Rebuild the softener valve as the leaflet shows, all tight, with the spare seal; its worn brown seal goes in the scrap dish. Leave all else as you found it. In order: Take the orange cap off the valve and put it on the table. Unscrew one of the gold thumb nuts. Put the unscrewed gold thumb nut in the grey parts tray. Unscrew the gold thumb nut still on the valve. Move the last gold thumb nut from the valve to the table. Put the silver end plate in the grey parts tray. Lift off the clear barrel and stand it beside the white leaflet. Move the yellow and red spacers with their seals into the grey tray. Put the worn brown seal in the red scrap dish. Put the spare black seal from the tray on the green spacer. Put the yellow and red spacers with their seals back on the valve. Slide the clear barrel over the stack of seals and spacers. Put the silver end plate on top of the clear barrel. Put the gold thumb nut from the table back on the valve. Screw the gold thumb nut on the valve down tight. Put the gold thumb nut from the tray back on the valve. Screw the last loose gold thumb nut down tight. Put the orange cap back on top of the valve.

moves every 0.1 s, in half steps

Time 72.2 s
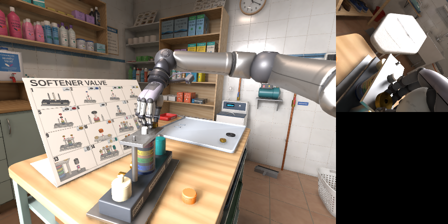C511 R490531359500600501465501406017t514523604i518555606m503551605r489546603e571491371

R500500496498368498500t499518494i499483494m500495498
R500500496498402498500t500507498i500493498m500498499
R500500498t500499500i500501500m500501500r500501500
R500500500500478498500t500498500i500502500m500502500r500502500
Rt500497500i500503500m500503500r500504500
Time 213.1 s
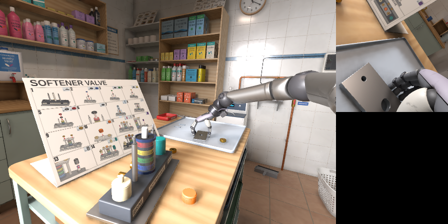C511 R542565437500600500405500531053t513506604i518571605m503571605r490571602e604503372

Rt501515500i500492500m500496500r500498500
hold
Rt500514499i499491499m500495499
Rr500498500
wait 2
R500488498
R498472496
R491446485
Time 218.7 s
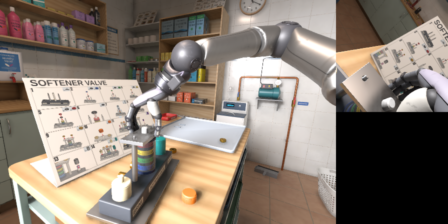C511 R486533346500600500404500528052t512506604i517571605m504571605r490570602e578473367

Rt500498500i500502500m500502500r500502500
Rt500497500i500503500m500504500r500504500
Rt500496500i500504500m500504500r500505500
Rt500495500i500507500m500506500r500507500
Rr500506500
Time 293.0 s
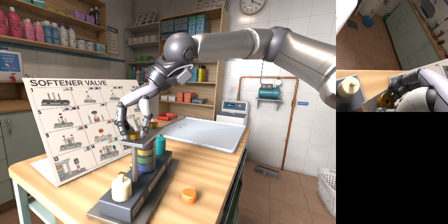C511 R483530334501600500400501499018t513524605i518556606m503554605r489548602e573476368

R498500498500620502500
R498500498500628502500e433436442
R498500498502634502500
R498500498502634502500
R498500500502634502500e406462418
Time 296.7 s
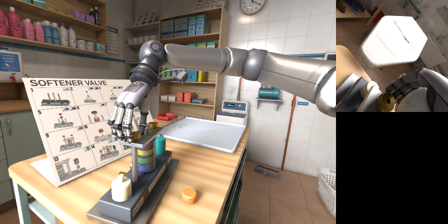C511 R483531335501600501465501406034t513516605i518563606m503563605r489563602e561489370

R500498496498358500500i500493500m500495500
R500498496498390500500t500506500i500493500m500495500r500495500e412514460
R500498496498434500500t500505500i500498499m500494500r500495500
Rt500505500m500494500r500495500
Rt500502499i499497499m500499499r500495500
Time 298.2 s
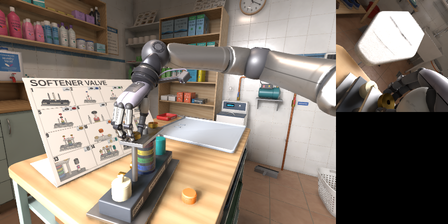C511 R483531334501600502442502419019t513524604i519555606m503556605r489549602e566487371

R498498498498622502500
R498498498500614502500e537448487
R498498498500610502500
R498500498500608504500
R498500500500612502500e481436464
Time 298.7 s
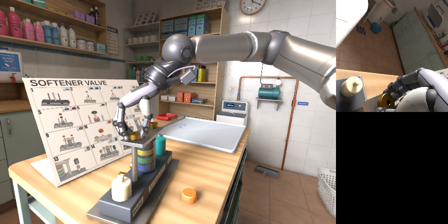C511 R483531334501600501401501488019t513524605i519555605m503556605r489549602e573476368

R498500500500618502500
R498500500500626502500e439438445
R498498500500630502500
R498498502502634502500
R498498502502634502500e407458422
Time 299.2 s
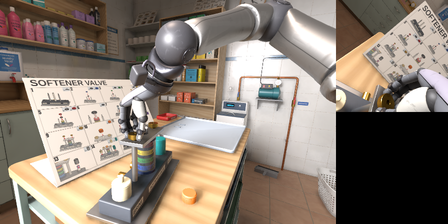C511 R483531334501600500427501569019t513524605i519555605m503556605r489549602e561463357

R498500502502634502500
R500500502502632502500e409492430
R500500500500620502500t501510497i499495498m500497499
R502498500500582500500t501503500i500499500m500499500
R502498500500542500500t500499500i500502500m500501500r500501500
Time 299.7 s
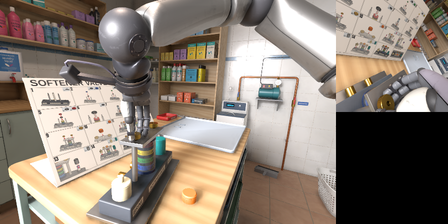C511 R482531334500600501506499600020t512522605i519554605m503555605r489549602e544460343

Rt501498500i500503500m500503500r500503500
R502500498t501497500i500504500m500504500r500504500
Rt501496500i500506500m500506500r500508500
R500500498500500500500t500494499i500506500m500505500r500511500
Rt500496500i499505500r500510500
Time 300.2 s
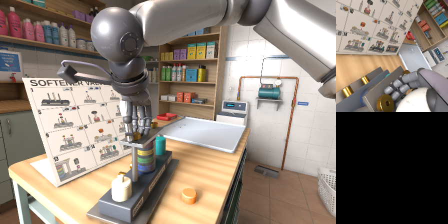C511 R483531334500600501512499599031t513517605i519561605m503561605r489557602e543460342

Rt500498500m500502500
Ri499501500
R500498498500486500500t500501500
R500500498500446500500e533498527
R500500498500404500500
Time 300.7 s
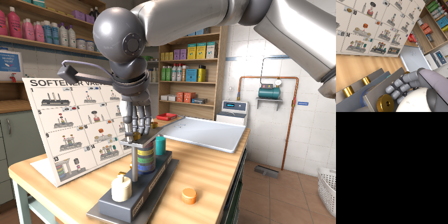C511 R483531334500600501503499600035t513515605i518563605m503563605r489564602e545460343

R502498498500374500500e583508571
R504498498500362500500
R504498496500358500500
R502498496500358500500e598552584
R502498496500362500500
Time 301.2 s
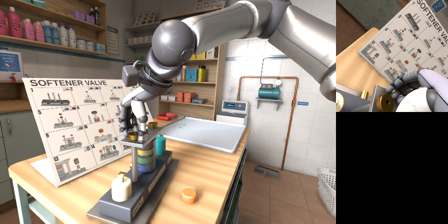C511 R483531334501600500421500561035t513516605i518563605m503563605r489564602e563464358

R500498498500364500500e572574568
R500500500500370500500
R500498500500372500500
R498498500498374500500e507580538
R498498500498372502500
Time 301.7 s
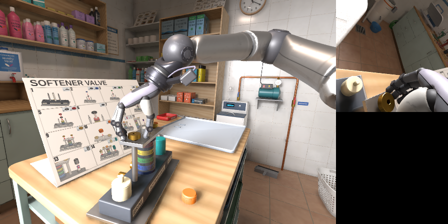C511 R483531334501600501404502472035t513516605i518563605m503563605r489564602e573479369

R498500500498370500500
R500498500498364502500
R500498496498360500500e415542491
R500498496498356500500t500501500i500499500r500499500
R500498496498356500500t500506500i500495500m500495500r500495500
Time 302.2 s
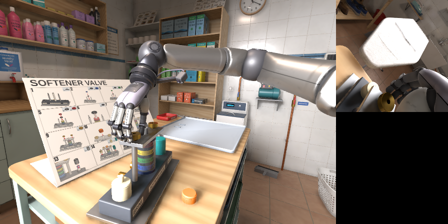C511 R483531334501600501468501405035t513516605i518563605m503563605r489564602e560490370

R500498498498356500500
R500498496498386500500t500505500i500495500m500495500r500495500e412512456
R500498496500430500500t500505500i500495500m500495500r500495500
R500500498502470500500t500505500i500495500m500495500r500495500
Rt499500500i500499500m500495500r500495500
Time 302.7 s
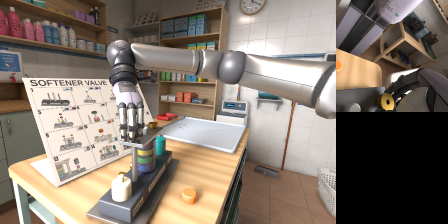C511 R483531334500600500537500407022t513522605i518557606m503556605r489556602e544492363

Rm500497500r500495500
Rt500507498i500495499m500499499r500496500
R502500500500510500500t501512497i500493498m500498499
R502500500500546500500i500493498
R502498498502588500500m500497499
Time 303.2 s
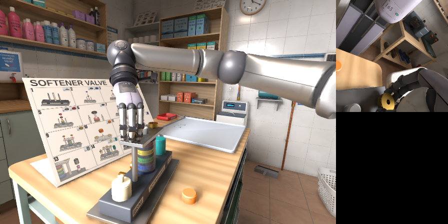C511 R483531334500600500532500405020t512523604i518556605m503555605r489550602e545492364

R502498498502618502500t502511497i499493498e596492546
R502498498500632502500t502512497i499492498m501496498
R502498498498634502500t502513497i499491498
R500498498498634502500t502513496m501495498
R500498496498630502500i500490497e581464509
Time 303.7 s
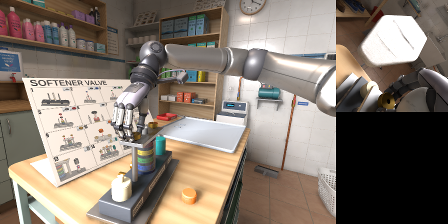C511 R483531334501600501447502415019t512525604i518557605m504555605r489550602e565488371

R500498496498626502500
R500498496498620502500
R500498496500614502500e524440480
R500498496500610502500
R498498496500610502500
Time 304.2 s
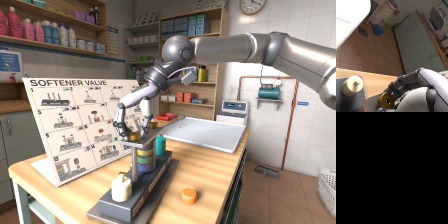C511 R483531334501600501401501484019t512524604i519556605m504555605r489550602e573477369

R498498498500618502500t504513497e464434457
R498498498500626502500
R498496498500632502500
R498498498502634502500e413444427
R498498500502634502500
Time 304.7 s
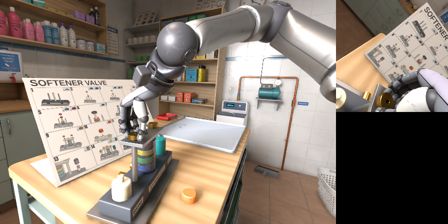C511 R483531334501600500425501566019t514524605i519556605m504554605r489550602e562464357

R498498500502636502500
R498498500502636502500t502515495i499491498m500497499e407486424
R498498500502626502500t501511497i499494499m500498500
R498498500502588500500t500504499i500499500m500499500
Rt501499500i500501500m500501500r500501500
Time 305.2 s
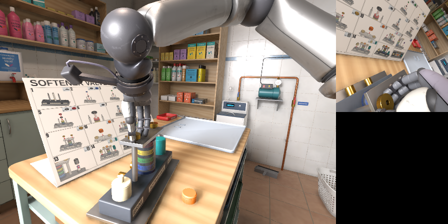C511 R483531334500600501505499600020t512522605i518555605m504554605r489550602e544460343

R500498500500516500500t501498500i500503500m500502500r500503500
Rt502498500i500504500m500504500r500504500
Rt502496500i500505500m500505500r500506500
Rt501494500i500505500m500506500r500511500
Rm500505500
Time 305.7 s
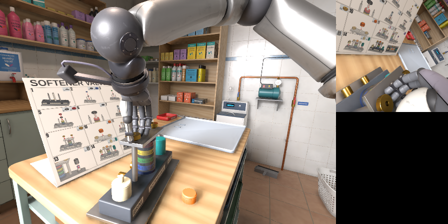C511 R483531334500600501512499599031t513517605i518561605m504559605r489557602e543460342

Rt500498500
Ri499501500m500502500
R500498498500490500500t500501500
R500500498500450500500e531500527
R500498498500408500500
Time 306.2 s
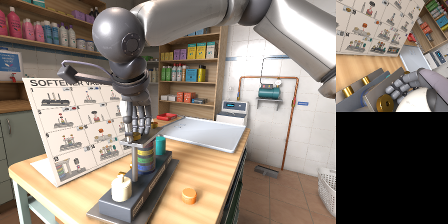C511 R483531334500600501505499600035t513515605i517563605m504563605r489564602e544460343

R502498498498376500500e583508571
R504498498500362500500
R504498498500358500500e600536588
R502498496500358500500
R502498496500358500500e591566578
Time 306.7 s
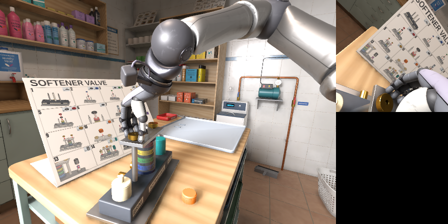C511 R483531334501600500429500570035t513515605i517563605m504563605r489564602e563464358

R502500498500360500500
R500500500500366500500
R498498500498372502500e532576545
R498498500498374502500e505582538
R498498500498372500500
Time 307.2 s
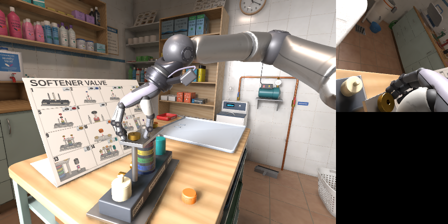C511 R483531334501600501404501472035t513515605i517563605m504563605r489564602e573479370

R500500502500368500500
R500498498498364500500e434552504
R500498496498360502500
R500498496498358500500t499502500i500499500r500499500
R498498498498356500500t499506500i500495500m500495500r500495500e390524463
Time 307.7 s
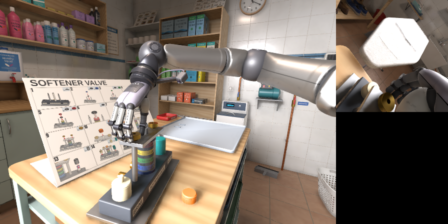C511 R483531335501600501467501405035t513515605i517563605m504563605r489564602e560490370

R498498498498356500500
R500498496498384500500t500506500i500495500m500495500r500495500
R500498496500428500500t500506500i500499500m500495500r500495500
R502498498t500505500m500495500r500495500
Rt500500499m500495500r500495500
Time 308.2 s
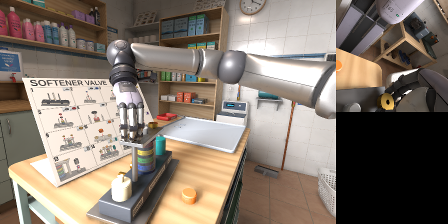C511 R483531334500600500538500407022t513523605i517559606m504557606r489556602e544492363

Rt500505498i500496499m500499499r500496500
Rt501510497i500493499m500498499
R502500498500510500500t501512497
R502498498500548500500t501510498m500497499
R502498498500588500500e570498538
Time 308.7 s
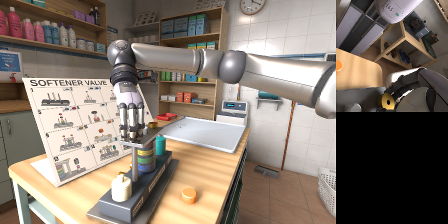C511 R483531334500600500532500405020t512524604i518557605m503557605r489552602e545491364

R502498498502618500500
R500500498500630500500t501510497m500496498
R500500496500634502500t501511497i499493498m500495498e601482531
R500500498500634502500t501512496
R500498498500632502500t501513496i499492497
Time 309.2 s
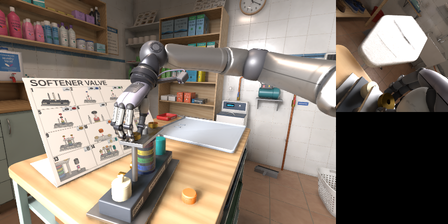C511 R483531334501600502447502415019t513525604i518557605m503557605r489552602e565488371

R498498498498626502500i500492498e564454498
R498498498498618504500t501512497i500491498
R498498498500612504500
R498498498500610502500e504438474
R498500498500612502500
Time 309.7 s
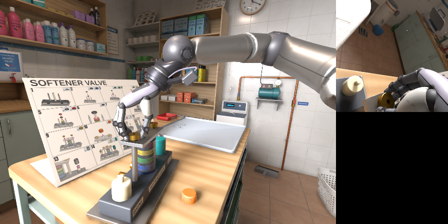C511 R483531334501600501401501484019t513525604i518557605m503557605r489552602e573477369

R496500500500618502500
R496500500500626502500e441436447
R496498500500632502500
R496500500500634502500
R498498502502636502500e407456422
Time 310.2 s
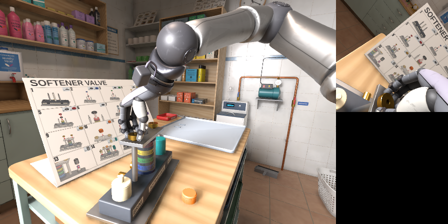C511 R483531334501600500425501566019t513524605i518556605m503556605r489552602e562464358

R498500502502636502500
R500500502502636502500e407488428
R500500502502624502500t500510497i499496499m501498499
R500500500500588500500t500503499i500499500m500499500
Rt501500500i500501500m500501500r500501500
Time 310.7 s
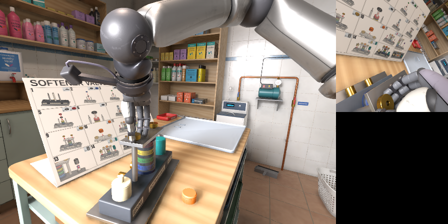C511 R483531334500600501505499600020t512522605i518555605m503556605r489552602e544461344

Rt501498500i500503500m500503500r500503500
R502500500500504500500t501497500i500504500m500504500r500504500
Rt501496500i500505500m500505500r500506500
Rt501494499i500505500m500505500r500509500
Rt500496500
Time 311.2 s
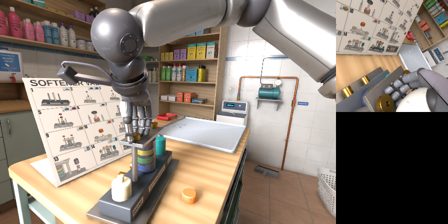C511 R483531334500600501512499599031t513517605i518561605m503561605r489558602e543461342

hold
hold
R500498498500490500500
R500498498500452500500e530500525
R500498498500408500500t500501500
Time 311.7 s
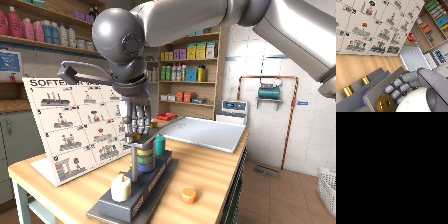C511 R483531334500600501505499600035t513515605i518563605m503563605r489563602e544461343

R502498498498376500500e583508571
R504498498500362500500
R504498496500358500500
R502498496500358500500e600552584
R502498496500358500500
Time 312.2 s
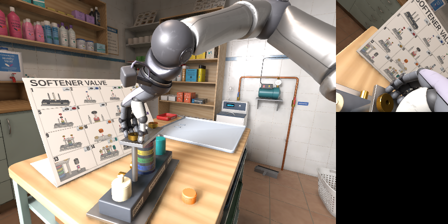C511 R483531334501600500422500563035t513516605i518563605m503563605r489563602e563464358

R502500498500360500500
R500498500500364500500e557574555
R498498500500370502500
R498498500498374502500e507580538
R498498500498374500500
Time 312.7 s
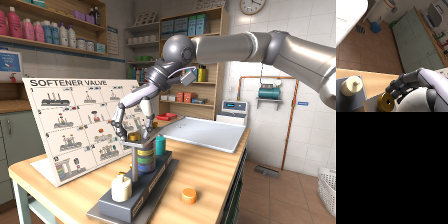C511 R483531334501600501404501472035t513516605i518563605m503563605r489563602e573479370

R500500500498370500500
R500498500498364500500e434554504
R500498498498358500500
R500498498498356500500t500502500i500499500r500499500
R498498496498356502500t500506500i500495500m500496501r500495500
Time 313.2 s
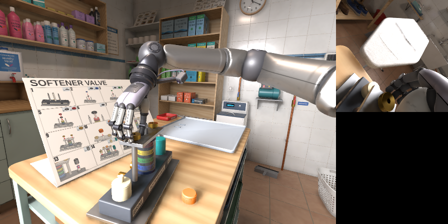C511 R483531335501600501468501405034t513516605i518563605m503563605r489563602e560490370

R498498496498358500500e387518452
R500498496498386500500t500506500i500495500m500495500r500495500
R500498496500430500500t500505500i500495500m500494500r500495500
R502500498t500505500i500495500m500494500r500495500
R502500498502490500500t500500499i499500500m500495500r500495500
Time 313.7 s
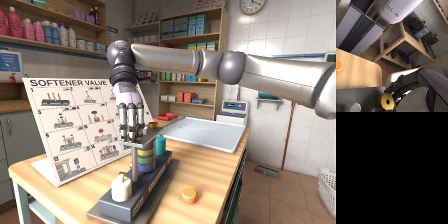C511 R483531334500600500537500407021t513523605i518557606m503556606r489555602e544492363

Rt500503499i499498499m500499499r500494500
Rt500509498i499495499m500498499
Rt501514496i500492498m500497498
R502498498500510500500t501512497
R502498498502548500500
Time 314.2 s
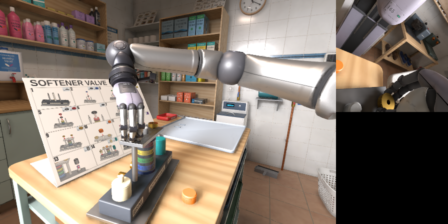C511 R483531334500600500538500407019t513524604i518556606m503555605r489549602e544492363

R502498498502588502500
R502498498502620502500e594492546
R502498498500630502500t501512497i499492498
R500498498498634502500t502513496i499491498m501496499
R500498498498634502500t502515496m501495499
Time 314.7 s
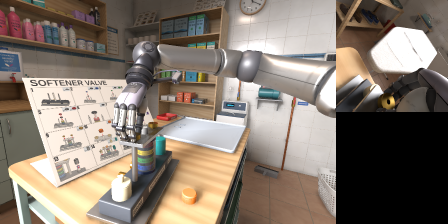C511 R483531334501600502464502407019t512524604i518557606m503556605r489549602e561490370

R500498498498632502500e581464509
R500498496498626502500t502514496i500490497
R498498496498618502500
R498498496500612502500e522442480
R498498498500610502500
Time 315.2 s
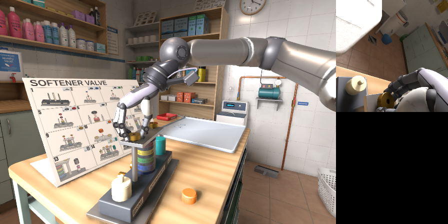C511 R483531334501600501405501469019t513525604i519556605m504555606r489549602e573480370

R498498498500612502500
R498498498500618502500e462436459
R498498498500626502500
R496498500500632502500
R496498500502634502500e411444428
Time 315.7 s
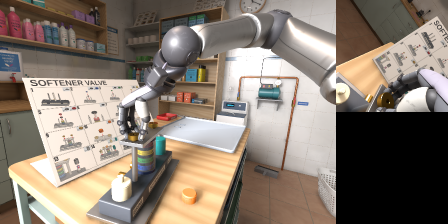C511 R483531334501600500414501551019t513524605i519556605m504555605r489549602e565467361

R496498500502634502500
R498498500502636502500
R498498502502636502500e409486426
R498498500502626502500t502511497i499495499m500498499
R500498500500588500500t501504500i500499500m500499500
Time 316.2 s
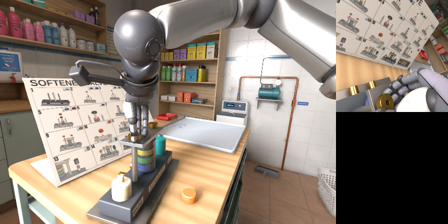C511 R483531334500600501491499600019t512523605i519555605m504554605r489549602e547461346

R500498500500548500500t501500500i500501500m500501500r500501500
Rt501498500i500503500m500502500r500503500
Rt501498500i500504500m500504500r500504500
Rt501497499i500505500m500506500r500506500
Rt501494499i500505500m500507500r500511500
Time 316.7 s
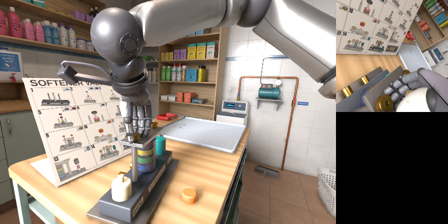C511 R483531334500600501512499599027t512519605i519559605m504558606r489553602e543461343

Rr500510500
Rt500497500i499502500
Rt500501500i499501500
R500498498500490500500t500501500
R500500498500450500500e531500527
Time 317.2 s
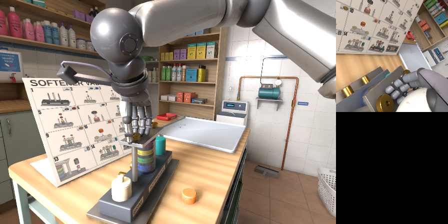C511 R483531334500600501511499599035t513515604i518563605m504563606r489563602e543461343

R500498498500406500500
R502498498500374500500e583508571
R504496498500362500500
R504498498500360500500
R502500498500358500500e600552584
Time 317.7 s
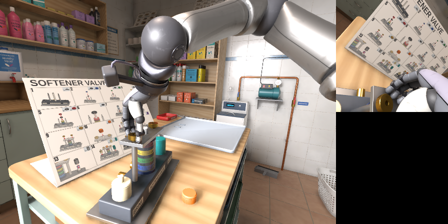C511 R483531334501600500436500577035t513515604i518563605m504563606r489563602e558463355

R502500496500358500500
R502498498500360500500
R500498498498366500500e557574553
R498498500498372500500
R498498500498374500500e505582538
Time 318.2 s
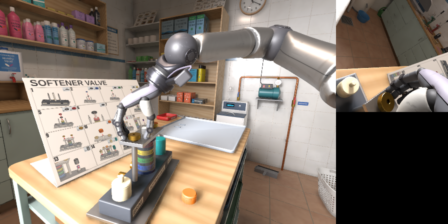C511 R483531334501600501401501490035t513515604i518563605m504563605r489563602e573476368

R498498500498372502500
R500498500498368502500
R500498500498364502500
R500498498498360500500e411542490
R498498496498356500500t500501500i500499500m500499500r500499500
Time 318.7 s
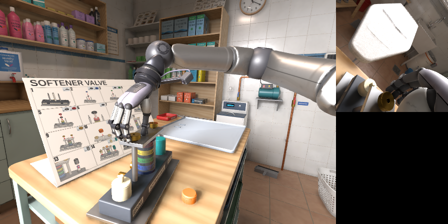C511 R483531335501600501449501414035t513515604i518563605m504563605r489563602e564488371

R498500496498356500500t500505500i500495500m500495500r500495500
R500500496498356500500
R502498496500386500500i500495500m500494500r500495500
R502498496500430500500t500504500i500499500m500494500r500495500
Rm500494500r500495500
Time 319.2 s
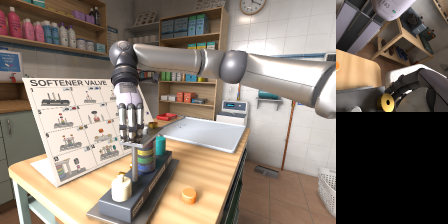C511 R483531334500600500534500406025t513520604i518558606m504557606r489557602e545491364

Rt500504501i500501500m500499500r500495500
R500498500502498500500t500504500m500500499r500495500
Rt500503499i500497499m500497498
Rt501507498i500493499m500494498
R502498498500510500500t501512496i500490498m500492498e509508507
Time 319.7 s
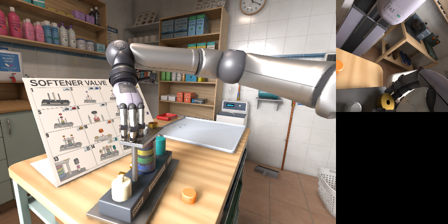C511 R483531334500600500538500408021t513523604i518557605m503556606r489551602e544491363

R502500498500548500500t501511497i500493499
R502500500500592500500t501512496i499493498m500492497r500499500
R500498498500624502500t501513496i499492498
R500498498500638502500t501515495i499491497m501491497e610486542
R500498498500640502500t501516495i500490497
